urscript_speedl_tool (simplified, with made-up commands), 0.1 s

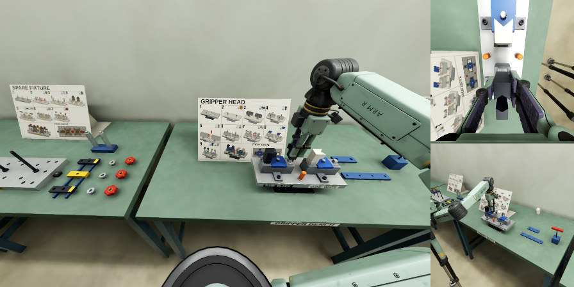R 284 347 372, 0 100 0, -3 0 -100, 27. Base. Head 1 41. Camera 538, 0 65 76, 100 0 0

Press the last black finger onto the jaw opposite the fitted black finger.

speedl(in_tool([0.000, -0.001, 0.030, 0.00, 0.00, 0.00]), a=5)
rq_move(255)
set_base([0.000, 0.000, 0.00])
set_head([0.00, 0.00])
